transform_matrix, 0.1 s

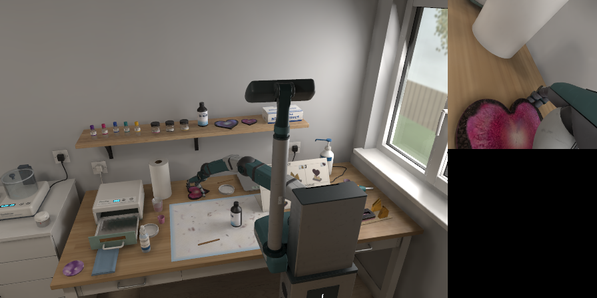R 725 401 4, 5 -6 -100, 81 59 1, 96, tips 15 -23 116, 21 117 116, 4 120 116. Base. Camera -930 514 1121, 88 -16 -45, -19 -98 -2
matrix: -0.585 0.809 0.050 0.725 0.807 0.588 -0.058 0.401 -0.076 0.007 -0.997 0.004; gripper: 0.096; thumb: 0.015 -0.023 0.116; index: 0.021 0.117 0.116; middle: 0.004 0.120 0.116
base: 0.000 0.000 0.000

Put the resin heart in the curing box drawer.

matrix: -0.585 0.809 0.047 0.724 0.807 0.587 -0.060 0.401 -0.076 0.003 -0.997 0.002; thumb: 0.016 -0.012 0.121; index: 0.021 0.109 0.120; middle: 0.004 0.115 0.118
